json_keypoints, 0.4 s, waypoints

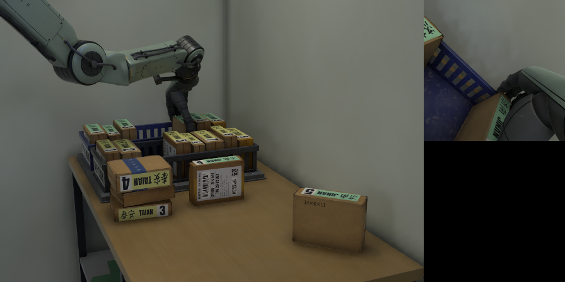R 708 298 101, 16 -1 -99, 13 99 1, 115, tips 20 -20 144, 27 132 145, 6 131 148, -16 127 145. Base. Camera -22 -1221 521, 46 84 -27, 88 -48 -1
{"arm": {"points": [688.7, 299.8, 219.1, 699.1, 231.2, 100.1, 717.1, 365.2, 101.3], "thumb": [19.7, -19.9, 143.6], "index": [26.8, 132.2, 144.8], "middle": [5.5, 130.8, 148.1], "ring": [-15.9, 127.3, 145.1]}, "base": [0.0, 0.0, 0.000]}

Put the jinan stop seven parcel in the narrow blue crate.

{"arm": {"points": [690.6, 294.0, 216.6, 701.9, 224.9, 98.0, 721.2, 358.7, 99.0], "thumb": [17.6, -13.0, 145.2], "index": [26.7, 123.6, 147.8], "middle": [5.8, 121.3, 149.7], "ring": [-16.0, 128.0, 144.2]}, "base": [0.2, 0.0, 0.000]}
